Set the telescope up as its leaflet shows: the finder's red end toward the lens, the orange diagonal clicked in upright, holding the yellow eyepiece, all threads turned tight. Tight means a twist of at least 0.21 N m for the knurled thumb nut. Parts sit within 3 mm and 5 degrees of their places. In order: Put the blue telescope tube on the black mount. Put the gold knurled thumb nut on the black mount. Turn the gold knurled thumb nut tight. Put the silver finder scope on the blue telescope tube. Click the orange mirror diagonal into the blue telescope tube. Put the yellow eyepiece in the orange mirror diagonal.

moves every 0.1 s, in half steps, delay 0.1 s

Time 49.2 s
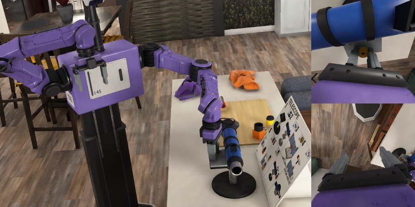C525 R420657632500600500588500547094e338616630 L530731604500600500441500419028e528676688

L502500500500648498500e496518499
L500500500500650498500
L500500500500634498500
L500500500500556498500e498506500
L502500500500466498513
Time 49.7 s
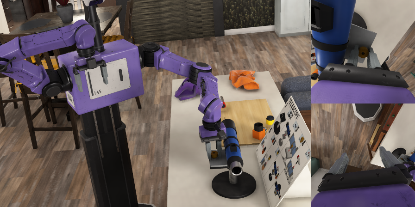C525 R420656632500600500588500547094e338616630 L530731604500600499400500506028e528678688

L502500500498396498500e502494498
L500500500498364500500
L498500500498354500500
L500500500500352502500e502484500
L500500500500350502500
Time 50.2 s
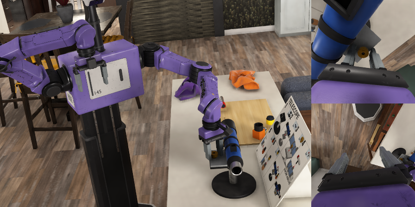C525 R420656632500600500588500547094e338616630 L530731604501600499415500447041e528676688

L500500500500350502500e500488498
L500500500498350500500
L500498500498350500500e502486500
L500500502498350502500
L500500500498350502500e501486496
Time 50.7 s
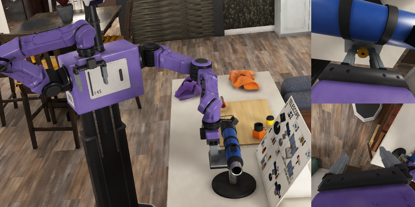C525 R420656632500600500588500547094e338616630 L530731604501600499515499401041e529672688

L502500500500350502500
L500500500500350502500e498486498
L500498500500350502500
L500500502498352502500
L500500500498352502500e500482498
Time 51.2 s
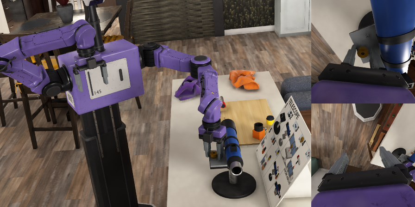C525 R420656632500600500588500547094e338616630 L530732604501600499589499455041e529670688

L500498500498350502500
L500498500500350502500e497484495
L500498500500350502500
L500500500498350502500e499484496
L500500500498350502500
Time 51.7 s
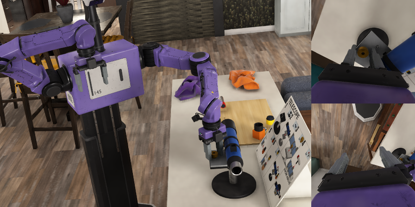C525 R420656632500600500588500547094e338616630 L530731604501600499577500563041e529665687

L500500502498350502500
L500498502498352502500e498478498
L500500500500352502500
L500500500500358502500e495484497
L500500500500396500500
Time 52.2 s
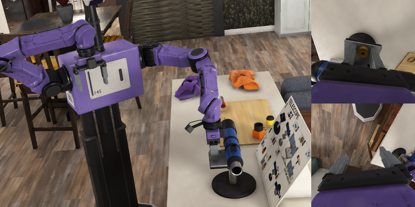C525 R420656632500600500588500547094e338616630 L530732604501600499494501600041e528661687

hold
hold
hold
hold
hold
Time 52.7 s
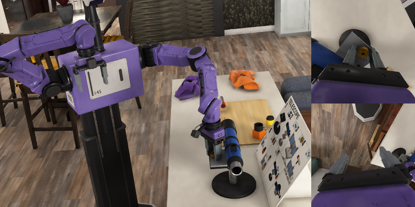C525 R420656632500600500588500547094e338616630 L530732604501600500450501587041e528659686

L500500500500542500460
L500500500500586500500e505512505
L500500500500620500500
L500500500500632498500e507522506
L502500500502636498500
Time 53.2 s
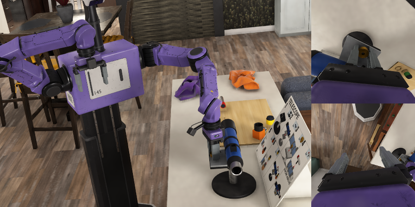C525 R420656632500600500588500547094e338616630 L530732604501600499484501599028e528661687

L502500500502636498500e504524501
L502500500502638498500
L502500500502638498500e502522502
L500500500502638498500
L500500500502636498500
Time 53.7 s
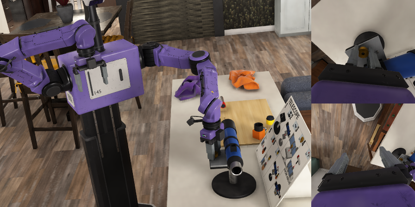C525 R420656632500600500588500547094e338616630 L530732604501600499572500569028e529665688

L500500500503636497500e498520500
L500500500503638497500
L502500500501638496500
L502500500501638496500e500520502
L502500500501636496500
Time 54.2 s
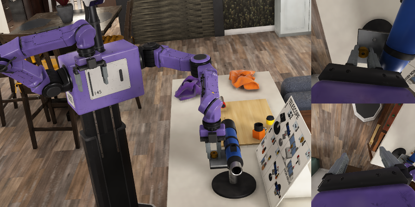C525 R420656632500600500588500547094e338616630 L530732604500600499596500471028e529669688

L502500500501636496500
L500500500501636496500e498518500
L500500500501638496500
L500500500500638498500
L500500500500638498500e498518500
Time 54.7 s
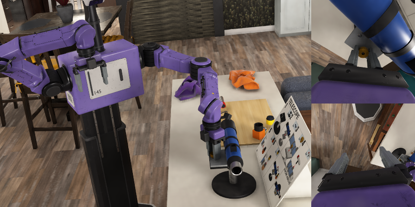C525 R420657632500600500588500547094e338616630 L530732604501600500530499405028e529672688

L500500500500638498500
L500500500500634498500
L500500500500612498500e498514500
L500500500500586498500
L500500500500566498500
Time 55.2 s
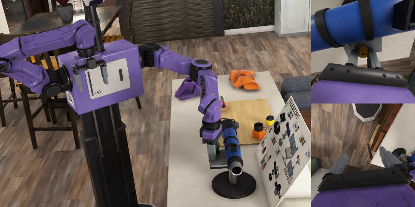C525 R420656632500600500588500547094e338616630 L530732604501600499444500417028e529675688

L500500500500556498500
L502500500500554498500
L502500500500552498500
L502500500500552498500e498510500
L502500500500552498500
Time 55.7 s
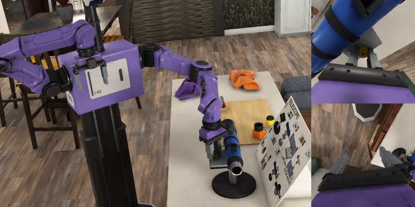C525 R420656632500600500588500547094e338616630 L530732604500600499418500443028e529676688

L500500500502554498500
L500500500502552498500
L500500500500486500500
hold
hold
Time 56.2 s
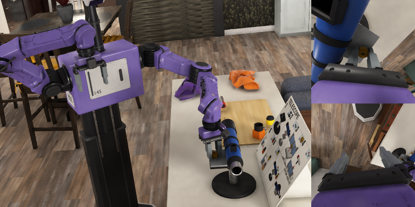C525 R420656632500600500588500547094e338616630 L530732604500600499405500470028e528677688

hold
hold
L500500500498518500500e501510504
L500500500500536500500
L500500500500538500500
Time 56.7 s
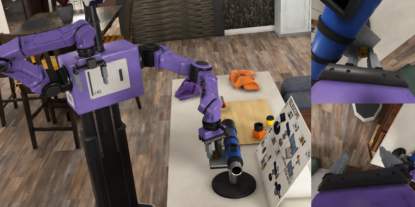C525 R420656632500600500588500547094e338616630 L530732604501600499408500461028e528677688

hold
hold
hold
hold
hold
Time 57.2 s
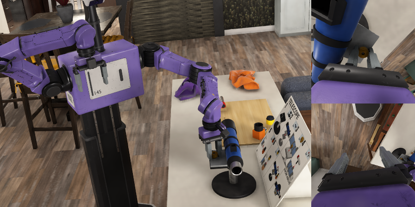C525 R420656632500600500588500547094e338616630 L530732604500600499404500473028e528677688

L500500500500502500516
hold
hold
hold
L500488502
L500464502
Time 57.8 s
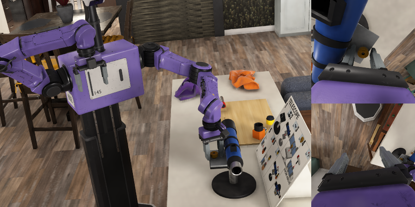C525 R420656632500600500588500547094e338616630 L530732604500600499404500474044e528677688

L501432513500496500500
L500400529500486500500e525462524
L498394565500470500497
L495414607500452500500
L493450646502436500500
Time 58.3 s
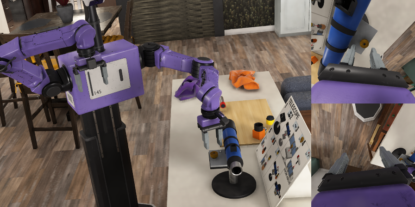C525 R420657632500600500588500547094e338616630 L530718607501600498405500468041e532672692

L490482666502426502500e570474648
L488504676503420503500e556482656
L486518675503420505500e540494662
L486524675503420503500
L490530676503420503500
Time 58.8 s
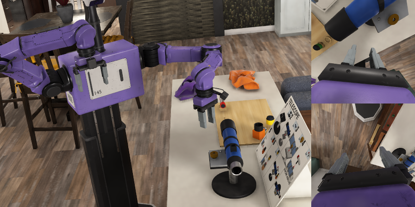C525 R421656632500600500588500547094e338616630 L528713639502600498432499427041e545666721

L496532675503418503500
L503532675503418503500
L509534674502416502500
L515534673502416502500
L522534671502416502500
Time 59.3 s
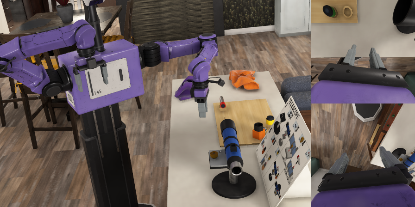C525 R420656632500600500588500547094e338616630 L527720677501600499488499401041e540664764

L529534668502416502500e387480668
L537534668502416502500
L546534666503416503500
L554532663504416501500
L561534661502416500500
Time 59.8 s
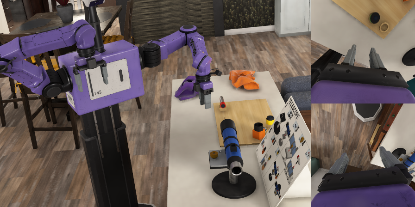C525 R420656632500600500588500547094e338617630 L533726708500600499540499408041e520661790

L567534660502416500500
L572534659502416500500
L572536657502418500500e415500531
L574538656502418500500e434504522
L572540649500422500500e449512516
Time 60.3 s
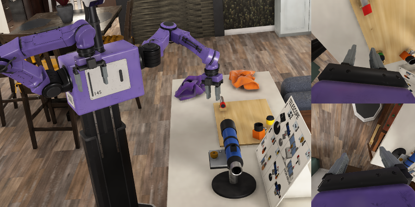C525 R420656632500600500588500547094e338617630 L546733740500600500584500446041e496659804

L566542637500426498500
L553542612500440498500
L536542578502460498500e507490497
L521534544502478500500e515484495
L510522519e515484495
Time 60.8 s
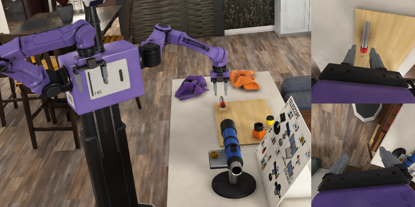C525 R420656632500600500588500547094e338616630 L558742765500600499600500490041e489660806

hold
L502504500500498498500
L500500500
hold
hold
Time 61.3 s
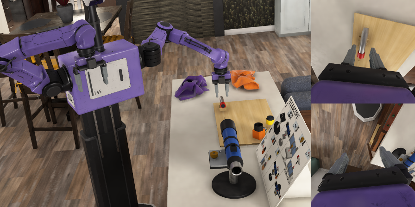C525 R420656632500600500588500547094e338616630 L559744768500600500600500495041e491658805

hold
L498516498e513490495
L498532498e518486494
L498552498e524494493
L498560498
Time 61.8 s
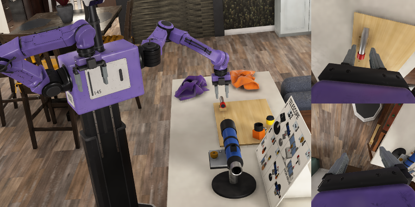C525 R420657632500600500588500547094e338616630 L559749767500600500600500495041e493657804

L498556498
L498544500
L498526500
hold
L500504500
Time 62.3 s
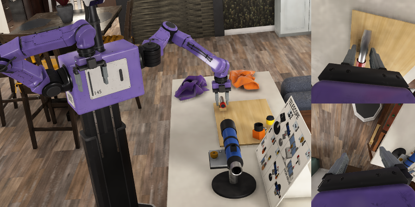C525 R420656632500600500588500547094e338616630 L559757767500600500600500495041e496659804

hold
hold
hold
L500500500500500500460
hold
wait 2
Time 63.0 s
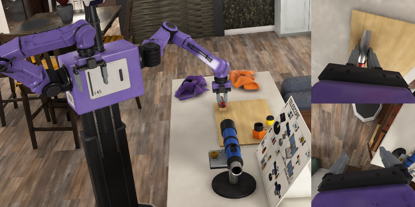C525 R420656632500600500588500547094e338616630 L559757767500600500600500495021e496659804

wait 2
L500478500
L500450500
L500410500e470466506
L499380496502506500500e466458505
L498370473502528500500
